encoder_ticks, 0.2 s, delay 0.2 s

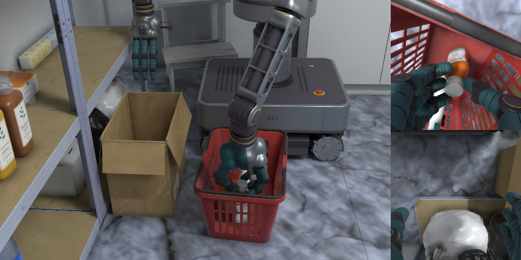R joints -6 94 1 85 -82 21 -2, 550 46 365, 0 0 -100, 0 100 0, 202, tips 0 -119 232, 37 116 235, 0 116 235, -37 116 235. L joints 101 102 42 48 114 -41 -39, 121 682 179, 2 -25 -97, 96 29 -6, 33, tips 0 30 232, 37 -20 233, 0 -32 236, -37 -21 233. Torso joints 35. Camera 106 1932 1135, 11 -86 -50, -99 -11 -4
1974,3118,2061,3017,1115,2289,2028,202,0,-119,232,37,116,235,0,116,235,-37,116,235,3198,3212,2521,2597,3343,1580,1605,33,0,30,232,37,-20,233,0,-32,236,-37,-21,233,35

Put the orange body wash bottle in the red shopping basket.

1974,3118,2061,3017,1115,2289,2028,202,0,-119,232,37,116,235,0,116,235,-37,116,235,3198,3214,2521,2595,3343,1580,1605,41,0,34,232,37,-25,233,0,-37,236,-37,-25,233,35
